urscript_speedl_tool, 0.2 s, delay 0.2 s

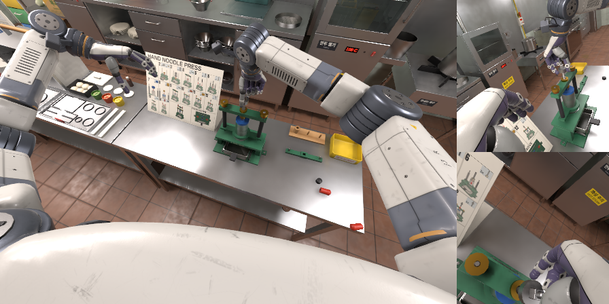R 59 445 501, -12 95 -28, 36 30 88, 23, tips 16 21 124, 15 74 125, 7 44 75, -10 40 66, -22 39 59. L -290 362 500, 39 90 -21, -84 26 -47, 90, tips 15 6 124, 20 -99 125, 4 -99 125, -12 -99 121, -28 -99 105. Base. Head 9 58. Camera 1505, 0 85 53, 100 0 0

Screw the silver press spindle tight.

speedl(in_tool([-0.005, -0.011, -0.027, -0.52, -0.02, 0.01]), a=5) # right
rq_move(192) # right
set_thumb([0.000, 0.000, 0.000]) # right
set_index([0.000, 0.000, 0.000]) # right
set_middle([0.000, 0.000, 0.000]) # right
set_ring([0.000, 0.000, 0.000]) # right
set_little([0.000, 0.000, 0.000]) # right
speedl(in_tool([0.000, 0.000, 0.000, 0.00, 0.00, 0.00]), a=5) # left
rq_move(15) # left
set_thumb([0.000, 0.000, 0.000]) # left
set_index([0.000, 0.000, 0.000]) # left
set_middle([0.000, 0.000, 0.000]) # left
set_ring([0.000, 0.000, 0.000]) # left
set_little([0.000, 0.000, 0.000]) # left
set_base([0.000, 0.000, 0.00])
set_head([0.00, 0.00])
